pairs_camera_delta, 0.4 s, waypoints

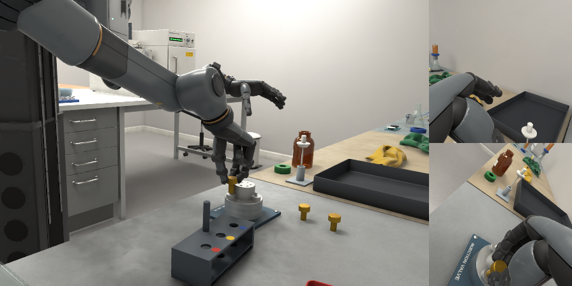R 35 73 806, -4 98 21, 74 -11 66, 16, tips 17 31 123, 25 61 124, 6 64 124, -13 41 58. L 158 -115 1129, 43 77 -47, -90 35 -25, 96, tips 17 13 122, 29 -106 123, 6 -107 125, -18 -107 121. Base. Camera 337, 4 -98 -21

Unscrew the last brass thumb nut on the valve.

R: position x=+2 y=+1 z=-4 rotation rx=+1.2 ry=-29.4 rz=-6.3 grip=-14 thumb thumb_x=+1 thumb_y=+14 thumb_z=-4 index index_x=+0 index_y=-5 index_z=-1 middle middle_x=+0 middle_y=-8 middle_z=-2 ring ring_x=+0 ring_y=+1 ring_z=-2 | L: position x=+0 y=+0 z=+1 rotation rx=-0.1 ry=+0.0 rz=+0.1 | base forward=+0 left=+0 turn_left=+0.0
